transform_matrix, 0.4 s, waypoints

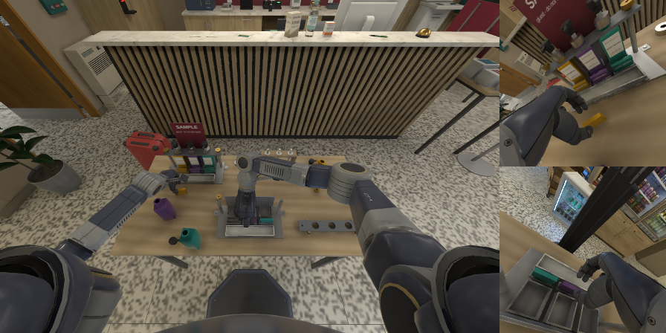R 359 1 80, 0 0 -100, -100 10 0, 23, tips 15 28 124, 24 66 125, 6 66 126, -10 40 66, -21 40 59. L 503 335 67, 0 0 -100, -98 -21 0, 32, tips 15 -23 124, 23 -70 125, 6 -70 125, -10 -40 66, -21 -39 60. Base. Head 0 52. Camera 109 2 725, 61 0 -79, 0 -100 0
right matrix: -0.098 -0.995 -0.002 0.359 -0.995 0.098 -0.004 0.001 0.004 0.002 -1.000 0.080; gripper: 0.023; thumb: 0.015 0.028 0.124; index: 0.024 0.066 0.125; middle: 0.006 0.066 0.126; ring: -0.010 0.040 0.066; little: -0.021 0.040 0.059
left matrix: 0.215 -0.977 0.002 0.503 -0.977 -0.215 0.001 0.335 -0.001 -0.002 -1.000 0.067; gripper: 0.032; thumb: 0.015 -0.023 0.124; index: 0.023 -0.070 0.125; middle: 0.006 -0.070 0.125; ring: -0.010 -0.040 0.066; little: -0.021 -0.039 0.060
base: 0.000 0.000 0.000
head: 0.001 0.907

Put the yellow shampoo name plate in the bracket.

right matrix: -0.098 -0.995 -0.002 0.358 -0.995 0.098 -0.004 0.001 0.004 0.002 -1.000 0.079
left matrix: 0.232 -0.973 0.001 0.503 -0.973 -0.232 0.000 0.335 0.000 -0.001 -1.000 0.044; gripper: 0.022; thumb: 0.015 -0.031 0.124; index: 0.023 -0.064 0.125; middle: 0.006 -0.065 0.125
